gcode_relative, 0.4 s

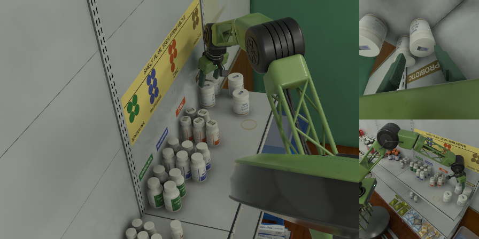R 1054 -68 108, 33 9 -94, -28 96 0, 65. Base. Camera -385 528 1145, 75 -24 -61, -38 -92 -11

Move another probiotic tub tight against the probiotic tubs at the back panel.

G91 G1 X-3.3 Y-71.1 Z0.8 A0.0 B-0.3 C17.1 S72.1
